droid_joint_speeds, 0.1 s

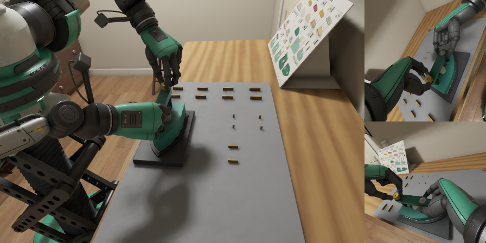R joints 95 72 -100 134 43 -24 108, 446 -46 122, 0 82 -58, 100 0 1, 13, tips 15 26 124, 15 63 125, 7 45 63, -10 43 56, -22 42 51. L joints 139 48 -122 127 84 -47 48, 443 61 146, 1 2 -100, -81 58 0, 15, tips 14 -31 124, 24 -63 126, 6 -60 125, -10 -41 58, -22 -41 53. Torso joints 229. Base. Camera 615 -492 442, -19 78 -60, 98 18 -9

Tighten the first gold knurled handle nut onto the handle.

[-0.01, 0.00, 0.00, 0.00, -0.01, 0.00, 0.01, 1.00, 0.000, 0.000, 0.000, 0.002, 0.010, 0.008, 0.000, 0.000, 0.000, 0.000, 0.000, 0.000, 0.000, 0.000, 0.000, -0.93, 0.29, 0.84, -0.47, 1.22, -0.21, -2.74, 0.99, 0.000, 0.000, 0.000, 0.000, 0.000, 0.000, 0.000, 0.000, 0.000, 0.000, 0.000, 0.000, 0.000, 0.000, 0.000, 0.002, 0.000, 0.000, 0.00]
